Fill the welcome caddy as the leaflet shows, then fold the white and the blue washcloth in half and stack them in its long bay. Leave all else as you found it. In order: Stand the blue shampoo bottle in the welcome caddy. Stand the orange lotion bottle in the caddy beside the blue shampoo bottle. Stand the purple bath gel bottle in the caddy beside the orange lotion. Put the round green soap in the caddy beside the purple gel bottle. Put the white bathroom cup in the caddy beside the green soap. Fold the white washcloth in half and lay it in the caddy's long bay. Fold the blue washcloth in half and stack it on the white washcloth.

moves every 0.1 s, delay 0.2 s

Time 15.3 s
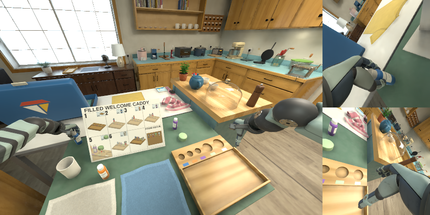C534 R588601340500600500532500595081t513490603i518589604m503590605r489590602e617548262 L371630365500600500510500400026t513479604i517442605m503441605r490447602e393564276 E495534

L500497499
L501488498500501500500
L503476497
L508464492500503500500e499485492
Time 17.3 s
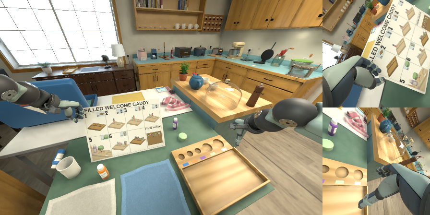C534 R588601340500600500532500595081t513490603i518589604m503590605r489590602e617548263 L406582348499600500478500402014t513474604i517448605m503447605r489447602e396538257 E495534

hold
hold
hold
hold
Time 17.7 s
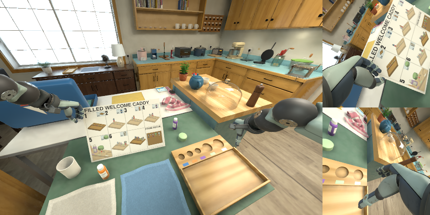C534 R588601340500600500532500595081t513490603i518589604m503590605r489590602e617548263 L406582348500600500478500402014t513474605i517448605m503448605r489447602e396538257 E495534

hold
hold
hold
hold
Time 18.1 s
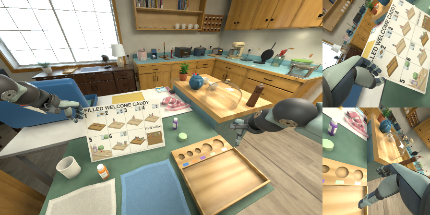C534 R588601340500600500532500595081t513490603i518589604m503590605r489590602e617548263 L406582348500600500478500402014t513474605i517448605m503448605r489447602e396538257 E495534

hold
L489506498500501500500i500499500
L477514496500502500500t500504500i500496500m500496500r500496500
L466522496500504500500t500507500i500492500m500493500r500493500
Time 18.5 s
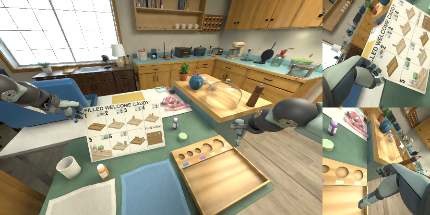C534 R588601340500600500532500595081t513490603i518589604m503590605r489590602e617548263 L406582349500600500478500402014t513474605i517448605m503448605r489447602e396538257 E495534

L460527496500505499500t500510500i500490500m500490500r500490500
L457530498500505499500t500511500i500489500m500489500r500489500
L458531499500505500500t500510500i500491500m500490500r500491500
L459532500500505500500m500494500r500494500
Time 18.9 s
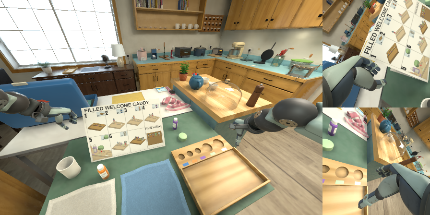C534 R588601340500600500532500595081t513490603i518589604m503590605r489590602e617548263 L392592347500600500472500404030t513482605i517440605m503440605r489439602e392543256 E495534

L460532500501506500500
L462531500501505500500
L466528500500505501500
L475520500500504501500
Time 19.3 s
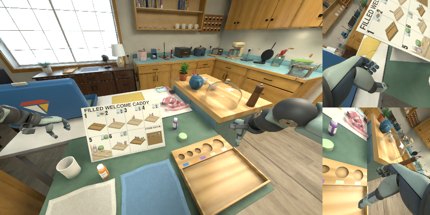C534 R588601340500600500532500595081t513490603i518589604m503590605r489590602e617548263 L375605348501600500465500406045t513489605i518433605m503432605r489432602e389551260 E495534

L484512500
L493505499
L498501499500500500500
L501499499
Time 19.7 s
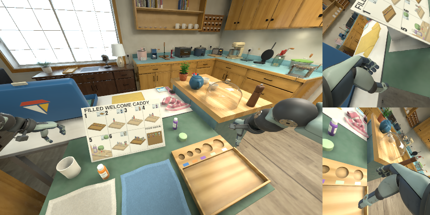C534 R588601340500600500532500595081t513490603i518589604m503590605r489590602e617548262 L365613348500600500461500408045t513490605i518432605m503432605r489432602e389557266 E495534

hold
L503499498
L513498494500498500500
L526497489500497500500
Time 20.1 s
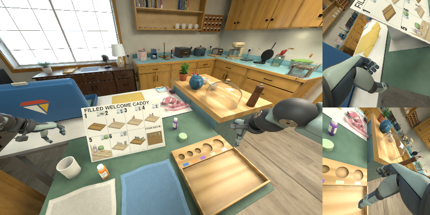C534 R588601340500600500532500595081t513490603i518589604m503590605r489590602e617548263 L365613348500600500461500408045t513490605i518432605m503432605r489432602e389558267 E495534

L539495483500496500500
L547495480500494500500e486499465
L550495480500494500500e487504469
L551496480500494500500
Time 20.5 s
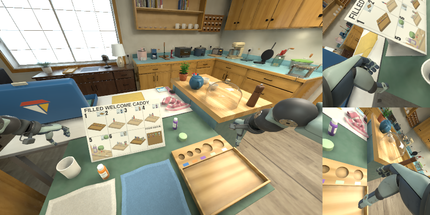C534 R588601340500600500532500595081t513490603i518589604m503590605r489590602e617548263 L376612344500600500465500406045t513490605i518432605m503432605r489432602e386554258 E495534

L551497481500494500500
L552497481500494500500
L552497481500494500500
L551497482500494500500
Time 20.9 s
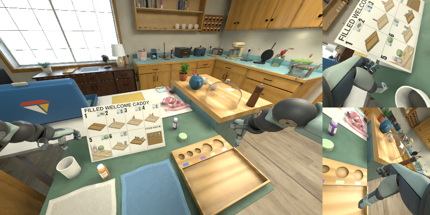C534 R588601340500600500532500595081t513490603i518589604m503590605r489590602e617548263 L397611336500600500474500403045t513490605i518432605m503432605r489432602e382556246 E495534

L551496482500493500500
L551495482500493500500
L548495483500494499500
L543496485500494499500
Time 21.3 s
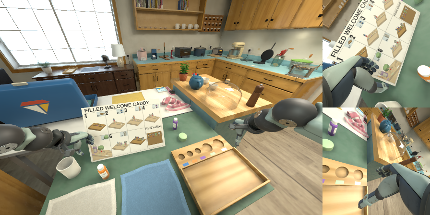C534 R588601340500600500532500595081t513490603i518589604m503590605r489590602e617548263 L419610329499600501484501401045t513490605i518432605m503432605r489432602e382553245 E495534

L533496488500495499500
L522497492500497500500e511488510
L511498496
hold
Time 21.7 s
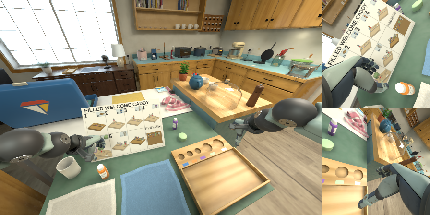C534 R588601340500600500532500595081t513490603i518589604m503590605r489590602e617548263 L434609324500600501491501400045t513490605i518432605m503432605r489432602e388544249 E495534

hold
hold
hold
B497497497
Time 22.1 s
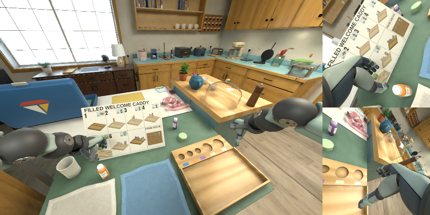C534 R588601340500600500532500595081t513490603i518589604m503590605r489590602e617548263 L436608323500600501492501400045t513490605i518432605m503432605r489432602e390543250 E495534

B492491491
B486483484
B480476478
L504498497 B473470473
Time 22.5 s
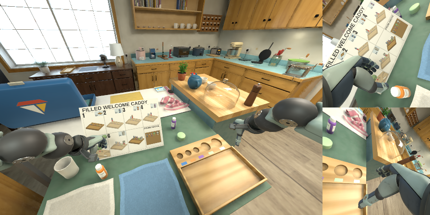C534 R589601340500600500532500595081t513490603i518589604m503590605r489590602e617548263 L437609323500600500492500400045t513490605i518432605m503432605r489432602e390543249 E495534

B468464467
B464460462
B460455458
L501499499 B456452455
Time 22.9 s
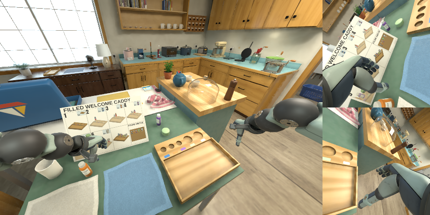C534 R588601340500600500532500595081t513490603i518589604m503590605r489590602e614548265 L436608323500600501492501400045t513490605i518432605m503432605r489432602e387543250 E495534

B454449452
B452448449
B450446448
B450446448
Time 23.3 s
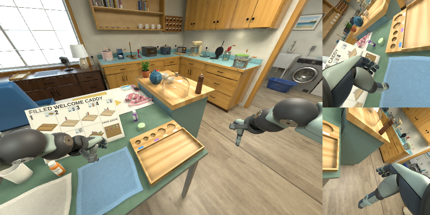C534 R588601340500600500532500595081t513490603i518589604m503590605r489590602e613548266 L436608323500600500492500400045t513490605i518432605m503432605r489432602e386543250 E495534

B451447450
B452448451
B455451453
B458454456
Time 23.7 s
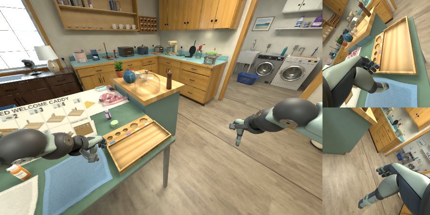C534 R588601340500600500532500595081t513490603i518589604m503590605r489590602e613548267 L436608323500600500492500400045t513490605i518432605m503432605r489432602e385543250 E495534

B463459461
B467463465
B472468470
B477474476
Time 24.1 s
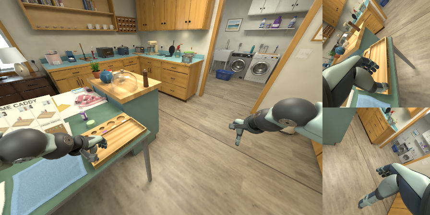C534 R588601340500600500532500595081t513490603i518589604m503590605r489590602e613548266 L436608323500600501492500400045t513490605i518432605m503432605r489432602e386543251 E495534

B483481482
B489488488
B495494494
hold
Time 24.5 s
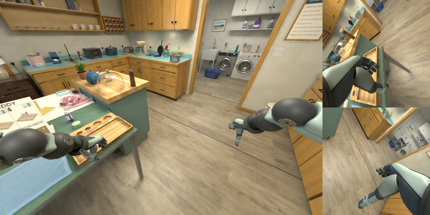C534 R588601340499600500532500595081t513490603i518589604m503590605r489590602e615548265 L436608324499600501492501400045t513490605i518432605m503432605r489432602e387543251 E495534

hold
hold
L501499498500500500500
hold
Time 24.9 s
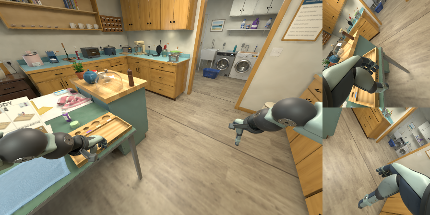C534 R588601340500600500532500595081t513490603i518589604m503590605r489590602e617548263 L436609323500600500492500400045t513490605i518432605m503432605r489432602e390543250 E495534

hold
hold
hold
R500500499
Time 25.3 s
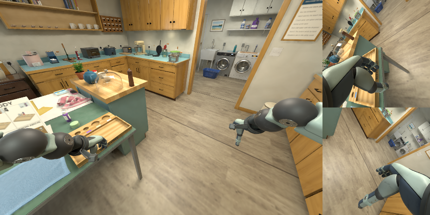C534 R588601340500600500532500595081t513490603i518589604m503590605r489590602e617548263 L436608323500600500492500400045t513490605i518432605m503432605r489432602e389543250 E495534

R500502498 L500502499
R500505498e499506501 L500505499e500506501
R500509499e499510501 L500510499e500511500
R500512499e499513501 L499513499e500514500
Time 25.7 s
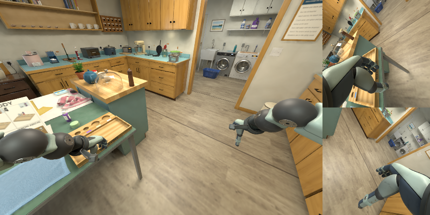C534 R588601340500600500532500595081t513490603i518589604m503590605r489590602e617548263 L436609323500600500492500400045t513490605i518432605m503432605r489432602e389543251 E495534

R499515499e499515501 L500515499e500516500
R499519499e499519501 L500518499e500520500
R500522499e499522501 L500522499e500522501
R500523499e500523501 L500524499e500522502
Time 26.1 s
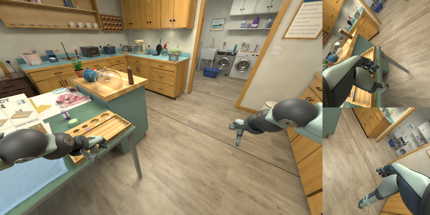C534 R588601340500600500532500595081t513490603i518589604m503590605r489590602e617547263 L436609323500600500492500400045t513490605i518432605m503432605r489432602e389542251 E495534

R500525499e501523501 L500526499e500523502
R500524499e500523501 L500524499e500523501
R500523499e500523501 L499523499e500523501
R500521499e500521501 L500521499e500522500
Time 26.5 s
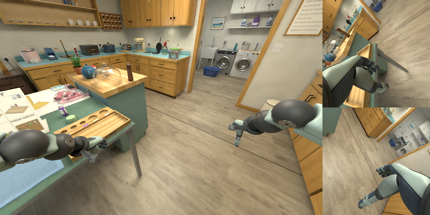C534 R588602340500600500532500595081t513490603i518589604m503590605r489590602e617547263 L436610323500600500492500400045t513490605i518432605m503432605r489432602e389542251 E495534

R500522499e500522501 L500522499e500522501
R500522499e500522501 L500522499e500522501
R500521499e499521501 L500521499e500521500
R500521499e499521501 L500521499e500522500
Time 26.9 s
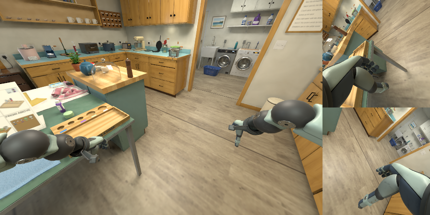C534 R588603340500600500532500595081t513490603i518589604m503590605r489590602e617548263 L436610323500600500492500400045t513490605i518432605m503432605r489432602e389542251 E495534

R499521499e499522501 L500521499e500522500
R500522499e500523501 L499522499e500523501
R500522499e500522501 L499522499e500522501
R500520499e500520500 L500520499e500521501
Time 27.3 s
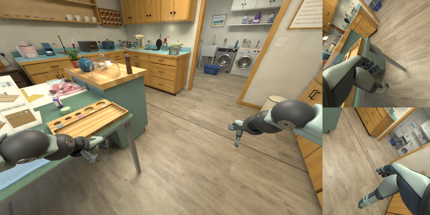C534 R588603340500600500532500595081t513490603i518589604m503590605r489590602e617547263 L436610323500600500492500400045t513490605i518432605m503432605r489432602e389542251 E495534

R499519499e499520500 L500520499e500520501
R500519499e499520500 L500520499e500521500
R500520499e499521500 L500520499e500522500
R500522499e500522501 L500521499e500522501
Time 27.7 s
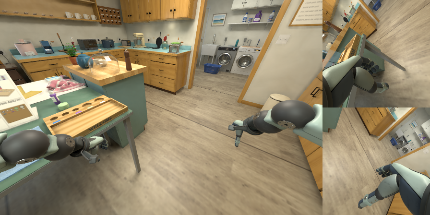C534 R588603340500600500532500595081t513490603i518589604m503590605r489590602e617548263 L436610323500600500492500400045t513490605i518432605m503432605r489432602e389542251 E495534

R500522499e500521501 L500522499e500521501
R500521499e500521501 L500521499e500521501
R500520499e499521501 L500520499e500521500
R500520499e499521501 L500520499e500521500
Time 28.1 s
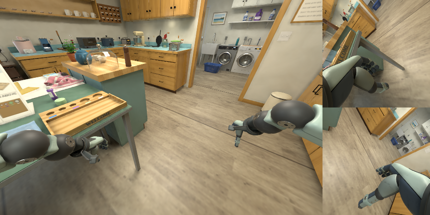C534 R588603340500600500532500595081t513490603i518589604m503590605r489590602e617548263 L436611323500600500492500400045t513490605i518432605m503432605r489432602e389542251 E495534

R500519499e499520500 L500520499e501521500
R499520499e499521501 L500521499e500522501
R499522499e500522501 L499522499e500522501
R500522499e500521501 L499521500e500521501
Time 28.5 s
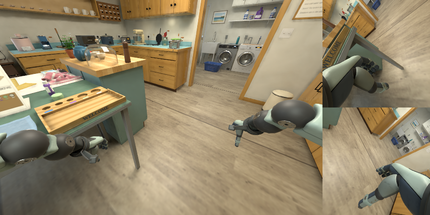C534 R588602340500600500532500595081t513490603i518589604m503590605r489590602e617547263 L436610323500600500492500400045t513490605i518432605m503432605r489432602e389542251 E495534

R500520499e500520500 L500520500e500520501
R500518499e499520500 L500519499e501520500
R500520499e499522501 L500521499e500522500
R500523499e500523501 L500523499e500523501
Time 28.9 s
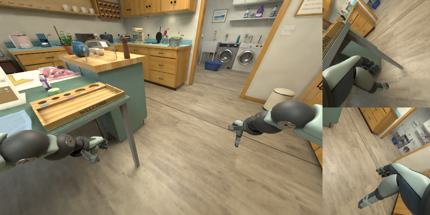C534 R588603340500600500532500595081t513490603i518589604m503590605r489590602e617548263 L436610323500600500492500400045t513490605i518432605m503432605r489432602e389542251 E495534

R500522500e500522501 L500522499e500522501
R500520499e499520501 L500520499e500521500
R500519499e499520500 L500520499e500521500
R500521499e500521501 L500521500e500522501
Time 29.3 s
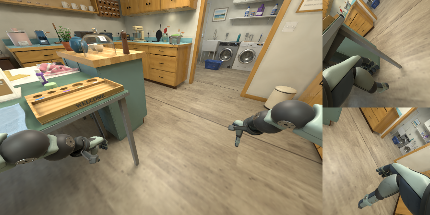C534 R588603340500600500532500595081t513490603i518589604m503590605r489590602e617548263 L436610323500600500492500400045t513490605i518432605m503432605r489432602e389542251 E495534

R500520500e500521501 L500520500e500521501
R500521499e500521501 L500520499e500521500
R500520499e499521500 L500520499e500521500
R500519499e499521500 L499520499e500521500
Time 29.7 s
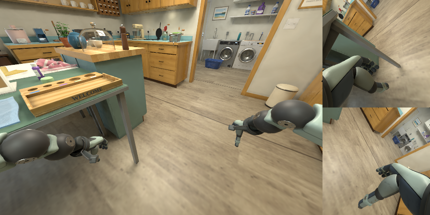C534 R588602340500600500532500595081t513490603i518589604m503590605r489590602e617548263 L436610323500600500492500400045t513490605i518432605m503432605r489432602e389542251 E495534

R499517500e499519500 L499517500e501520499
R499514499e498517500 L500514499e501518499
R500510499e499513500 L500511499e501514500
R500506499e500508501 L500507499e501508500
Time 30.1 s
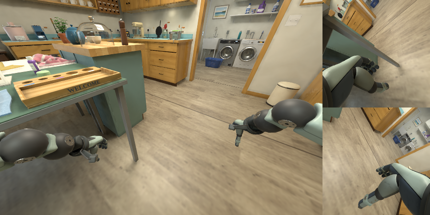C534 R588602340500600500532500595081t513490603i518589604m503590605r489590602e617547263 L436609323500600500492500400045t513490605i518432605m503432605r489432602e389542251 E495534

R500503500 L500504500e500504501
hold
hold
hold
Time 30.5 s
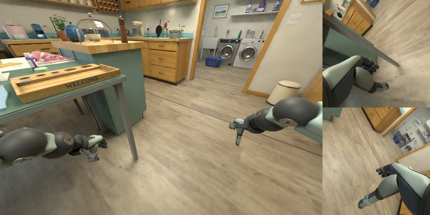C534 R588600340500600500532500595081t513490603i518589604m503590605r489590602e617548263 L436608323500600500492500400045t513490605i518432605m503432605r489432602e390542251 E495534

R500502499 L500501499
R500505499e500505500 L500505499e500505501
R500510499e500510500 L500510499e500511501
R500516499e499516501 L500516499e500517500
R500520500e500520501 L500520500e500520501
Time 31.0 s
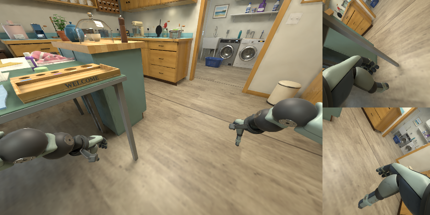C534 R588601340500600500532500595081t513490603i518589604m503590605r489590602e617547263 L436609323500600500492500400045t513490605i518432605m503432605r489432602e389542251 E495534

R500525500e500523501 L500525500e500523502
R499526500e501524501 L500527500e500524502
R499526499e500524501 L500526499e500524501
R500522499e500523500 L500522499e500523500
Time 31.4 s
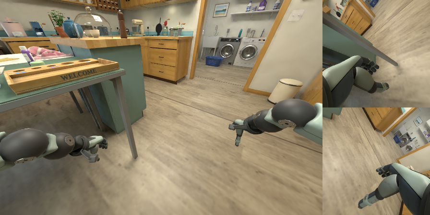C534 R588602340500600500532500595081t513490603i518589604m503590605r489590602e617547263 L436610323500600500492500400045t513490605i518432605m503432605r489432602e389542251 E495534

R500523499e500523500 L500523499e500523500
R500523499e500523501 L499523499e500523501
R500521499e500522501 L499521499e500522501
R500519499e500520500 L500519500e500520500
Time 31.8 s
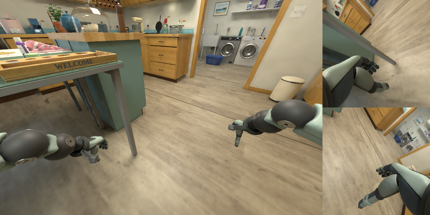C534 R588603340500600500532500595081t513490603i518589604m503590605r489590602e617547263 L436610323500600500492500400045t513490605i518432605m503432605r489432602e389542251 E495534

R500520499e500521500 L500520500e501521501
R500522500e500522501 L500522500e500522501
R500520500e500521501 L500520499e500521500
R500519500e500520500 L500520499e500521500
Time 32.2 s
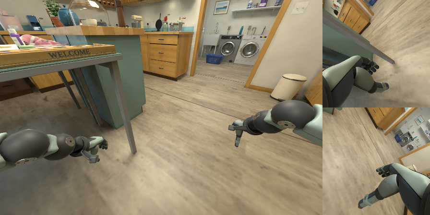C534 R588603340500600500532500595081t513490603i518589604m503590605r489590602e617547263 L436610323500600500492500400045t513490605i518432605m503432605r489432602e389542251 E495534

R500520499e499521500 L500520499e500521500
R500521499e500521500 L500521500e500522501
R500521499e500521501 L500521500e500521501
R500520500e500520501 L500520500e500520501
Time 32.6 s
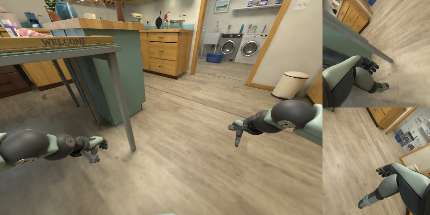C534 R588603340500600500532500595081t513490603i518589604m503590605r489590602e617547263 L436610323500600500492500400045t513490605i518432605m503432605r489432602e389542251 E495534

R500518500e499519500 L500518499e500519500
R500518499e499520500 L500518499e500520500
R500517499e499520500 L500517499e501520499
R500513500e498517500 L500513500e501518498
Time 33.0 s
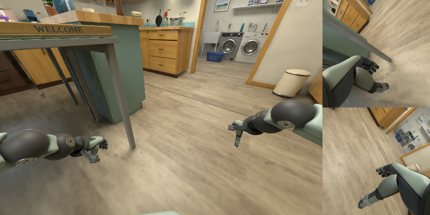C534 R588602340500600500532500595081t513490603i518589604m503590605r489590602e617548263 L436610323500600500492500400045t513490605i518432605m503432605r489432602e389542251 E495534

R500506500 L500507500
hold
hold
hold
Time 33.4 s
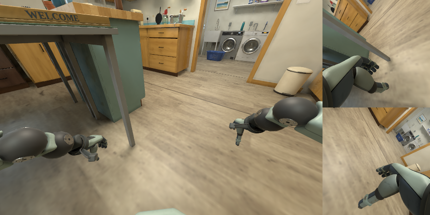C534 R588600340500600500532500595081t513490603i518589604m503590605r489590602e617548263 L436608323500600500492500400045t513490605i518432605m503432605r489432602e390543251 E495534

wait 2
E506500
E525501
E555501
E590502
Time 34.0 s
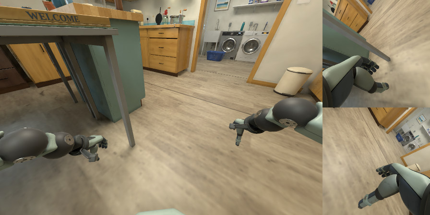C534 R589601340500600500532500595081t513490603i518589604m503590605r489590602e617548263 L437608324500600500491500400045t513490605i518432605m503432605r489432602e390543251 E495534

E620503
E641504
E651504
R499500500 E648504
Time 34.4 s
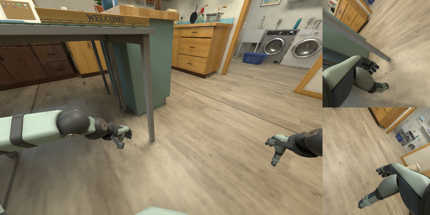C534 R617601309500600500559500581081t513490603i518589604m503590605r489590602e621548227 L467608339500600500462500407045t513490605i518432605m503432605r489432602e401542284 E513535

E632503
E606502
E571502
hold
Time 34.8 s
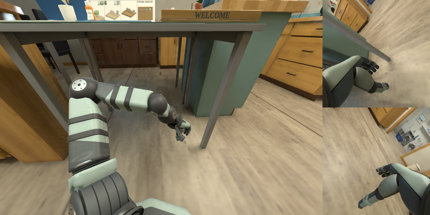C535 R641601229500600500595500532081t513490603i518589604m503590605r489590602e597547160 L536608340500600500415500447045t513490605i518432605m503432605r489432602e450542333 E548536

hold
hold
hold
hold
